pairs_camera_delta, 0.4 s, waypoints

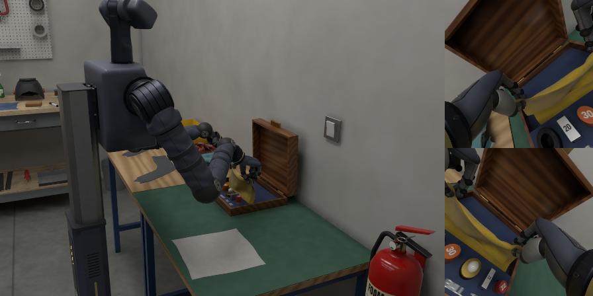R 121 134 1753, 14 91 39, 83 -33 46, 0, tips 15 33 125, 23 46 124, 6 48 125, -10 42 60, -21 40 54. L 54 81 1923, 15 92 35, -94 24 -22, 1, tips 15 -32 124, 23 -46 124, 6 -51 124, -10 -41 60, -22 -40 55. Camera 1607, 1 -95 -31

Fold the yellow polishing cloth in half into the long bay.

R: position x=+4 y=+9 z=-3 thumb thumb_x=+1 thumb_y=+7 thumb_z=-2 index index_x=-1 index_y=-2 index_z=-1 middle middle_x=+0 middle_y=-1 middle_z=-1 ring ring_x=+0 ring_y=+0 ring_z=+0 little little_x=+0 little_y=+1 little_z=-1 | L: position x=-14 y=+17 z=-10 grip=-1 thumb thumb_x=+0 thumb_y=-2 thumb_z=-1 index index_x=-1 index_y=+2 index_z=-1 middle middle_x=+0 middle_y=+0 middle_z=+0 ring ring_x=+0 ring_y=+0 ring_z=-1 little little_x=+1 little_y=-1 little_z=-1
